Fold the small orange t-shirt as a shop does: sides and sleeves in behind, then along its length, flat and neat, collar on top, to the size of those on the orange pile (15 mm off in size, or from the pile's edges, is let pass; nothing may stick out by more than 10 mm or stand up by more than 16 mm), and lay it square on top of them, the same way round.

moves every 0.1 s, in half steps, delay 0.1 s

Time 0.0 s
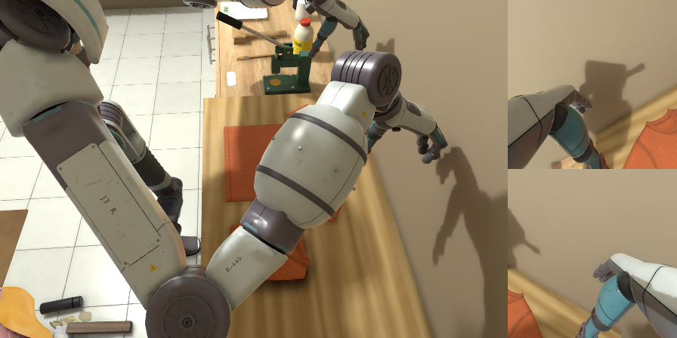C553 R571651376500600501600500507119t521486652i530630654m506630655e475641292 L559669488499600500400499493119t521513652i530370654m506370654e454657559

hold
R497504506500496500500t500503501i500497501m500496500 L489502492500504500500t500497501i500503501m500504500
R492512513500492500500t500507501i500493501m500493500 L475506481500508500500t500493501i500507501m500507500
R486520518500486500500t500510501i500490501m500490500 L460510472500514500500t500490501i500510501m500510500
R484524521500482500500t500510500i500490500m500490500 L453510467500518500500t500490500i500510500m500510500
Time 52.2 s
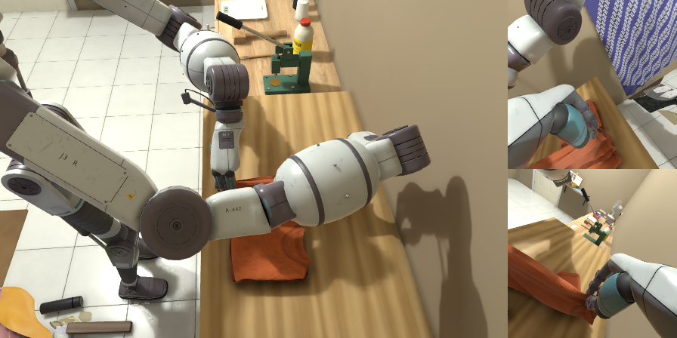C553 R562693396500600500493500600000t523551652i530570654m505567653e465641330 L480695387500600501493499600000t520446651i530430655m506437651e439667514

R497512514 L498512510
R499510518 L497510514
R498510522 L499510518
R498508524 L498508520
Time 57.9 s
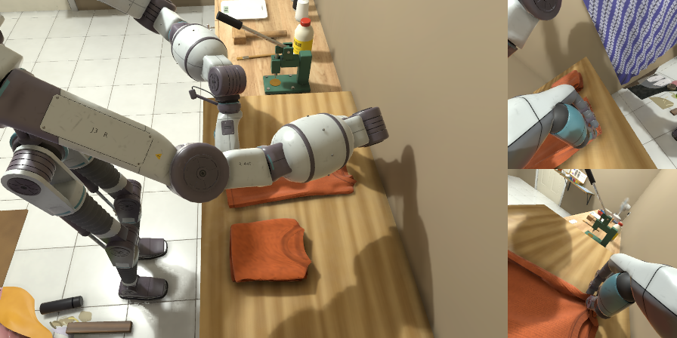C553 R559721438500600500488500599000t523551652i530570654m505567653e468649362 L477723424499600500489500599000t520446651i530430655m506438651e415669543

R500504512 L498506510
R500504512 L498506510
R500502510 L498504510
R499502508 L499502508
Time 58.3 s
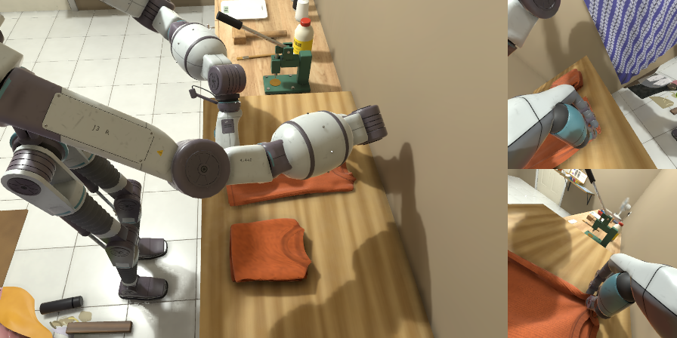C553 R559722440500600500488500599000t523551652i530570654m505567653e468649365 L477724426499600500488500599000t520446651i530430655m506438651e413668544

R499502504500498500500 L499502504
hold
Rt502525489
hold
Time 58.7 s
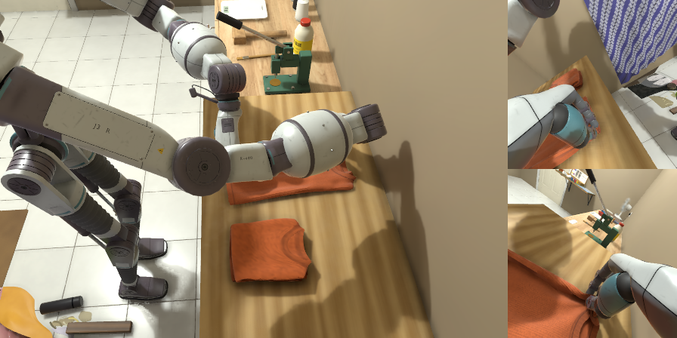C553 R559722441500600500487500599000t523551652i530570654m505567653e469649366 L477724427499600500488500599000t520446651i530430655m506438651e413668545

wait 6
R500500502500502500500t502523490i499482492m501494497 L500500502t505478490i499519492
Rt500511495i499491496m501500499 L500500502500500498500t504490496i500510496m500496501
R502500502t499494500i499503499m500508501 L499500504t502508501i500497499m499490502
R501500504t498486501i499508500m500511501 L499500504t502517502i500491500
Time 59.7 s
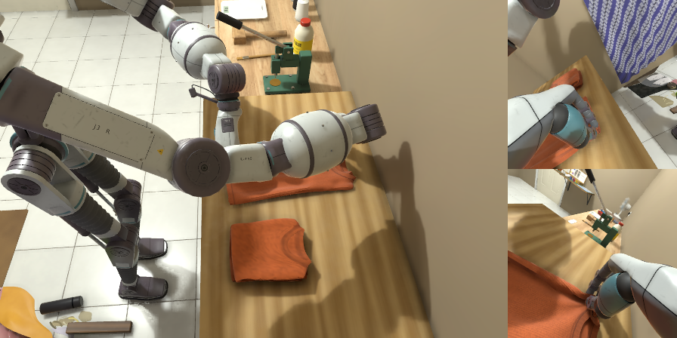C553 R558722441500600500488500599000t523551651i531571654m506569653e468649365 L477724427500600500488500599000t520447651i530430655m506436652e413668545

R501500506t498485502i499509500m500511501 L499500506t502518502i500490500m499485502
R499500508i500506501m500506501 L499500506i500493501m500489502
R499500508t500497501m500501501 L501500506t500503500i500498500m500494501
R499500508 L500500508
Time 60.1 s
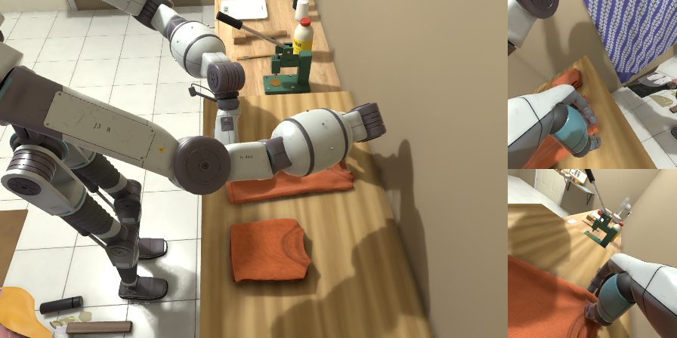C553 R559722443500600500488500599023t521536653i530580654m506580654e469649366 L477724428500600500488500599024t522464653i530420655m506420654e412667546

R499500508m500499500 L500500510m500501500
R500498510 L498500510
R500498510e504494501 L498500510
R498500512e504494501 L498500510
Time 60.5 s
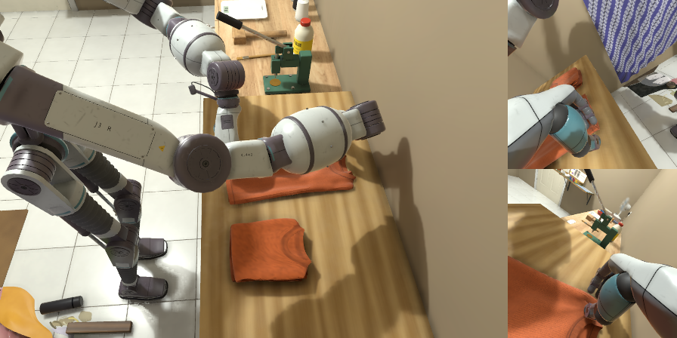C553 R559722445500600500488500599022t521536653i530580655m506579655e469649368 L477724430500600500488500599023t521464653i530421654m506421654e411667548

R498500512e499498504 L498498512
R497498514 L498496512
R498496512 L499496514
R498494512 L499494514
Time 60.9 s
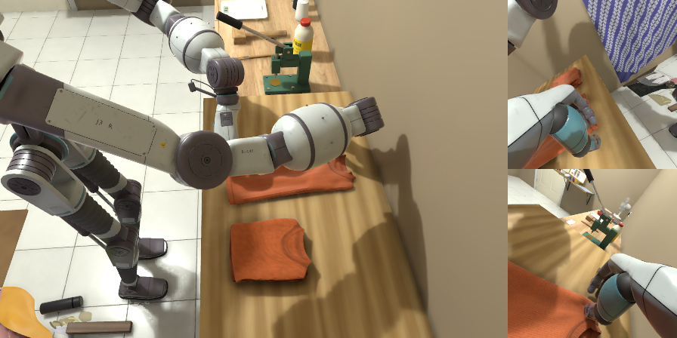C553 R558722447500600500488500599022t521536653i530580655m506579655e469648369 L476723433500600500488500599023t521464653i530421654m506421654e410666550

R498490512 L499490514
R498486512 L498484512
R498478510 L499478508
R499472508t500499500i500501500m500502500 L499472506t500501500i500499500m500498500
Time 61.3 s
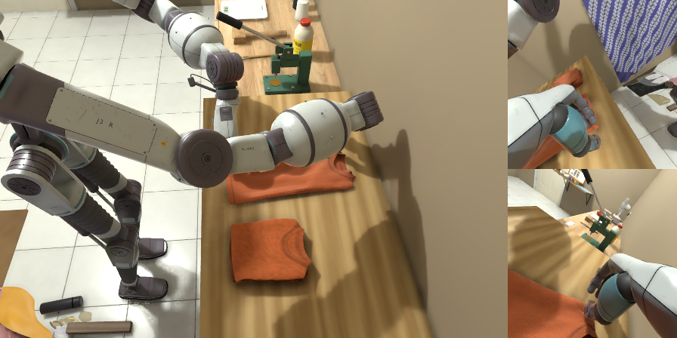C553 R558719450500600500488500599022t521536653i530580655m506579655e470648369 L476721436500600500488500599023t521464653i530421654m506421654e409664552

R500466502 L499468504
R500464500 L498464502t500502500i500498500m500497500
R500460498t500497500i500503500m500503500 L498462498t500503500i500497500m500497500
R501460496500502500500t500499500i500501500m500501500 L501462496m500498500
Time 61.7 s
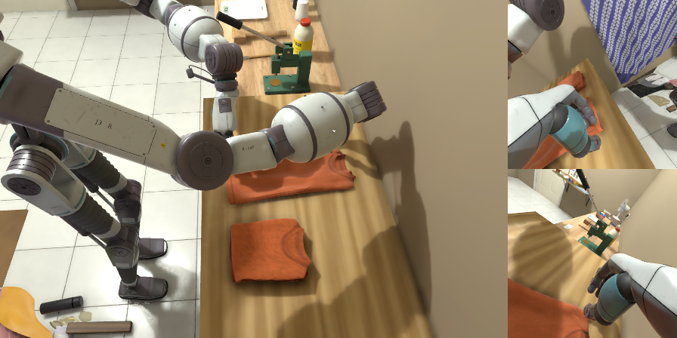C553 R557712451500600500488500599025t521535654i530581655m506581655e470647367 L476713436500600500488500599026t521465653i530419654m506418654e410662554

R498466491500506500500t500496500i500504500m500503500 L504466503500494500500t500505500i500495500m500496500
R494474487500510500500t500493500i500506500m500506500 L506474509500488500500t500507500i500493500m500493500
R491476484500514500500t500490500i500509500m500509500 L506476511500486502500t500509500i500491500m500491500
R491472482500516500500t500492500i500508500m500508500 L506474511500486500500
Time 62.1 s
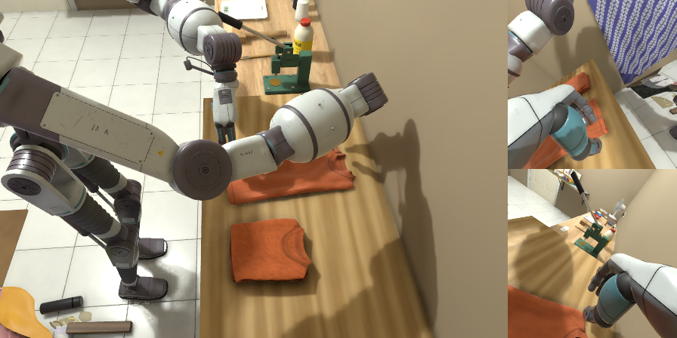C553 R557705448500600500494500600037t521529654i530587655m506586655e470647361 L476707437500600500482500598040t521472653i530412654m505412654e411660555

R489472482502516502500 L508472514500486500500
R489474482502516502500e490502455 L506474513500486500500
R491474484500516500500 L506476513500486500500
R495476485500514500500 L504480511500488500500
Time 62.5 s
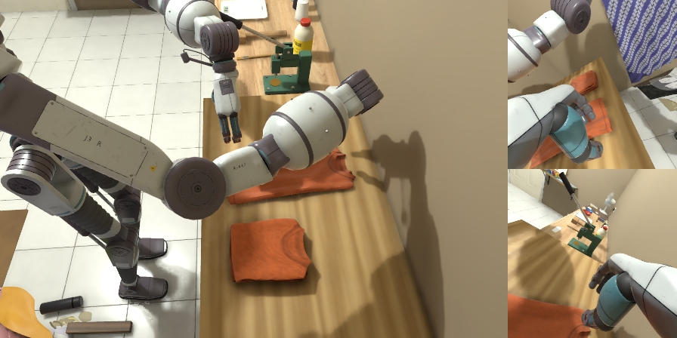C553 R554699444500600500506500600049t521523654i530593655m506593655e467648352 L478701440500600500471500596049t521476653i530407654m505407654e410658558

R496488491 L503488507500492500500
hold
hold
hold
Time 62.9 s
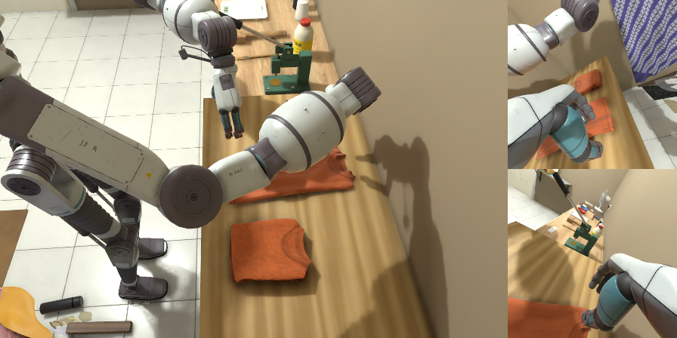C553 R554696443500600500511500599049t521523654i530593655m506593655e466648348 L478698441500600500467500594049t521477653i530407654m505407654e409657559

hold
hold
R501500486500504500500t500498500i500502500m500502500 L506500503500496500500t500504500i500497500m500497500
R501500472502510500500t500496500i500503500m500504500 L513500507498490500500
R501500462502514500500 L517500507498488502500i500497500
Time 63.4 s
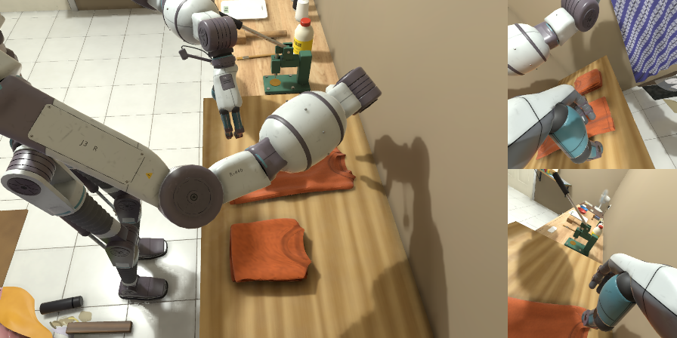C553 R554696442500600500512500599050t521523654i530594655m506593655e466649347 L479698442500600500466500594051t521477653i530407654m505406654e409657559

R498500457502514502500 L519500508498486502500
R496498455504516503500 L523498506498482500500
R495500452504518501500 L525500507498480500500
R491504450504518501500 L528502505496480501500
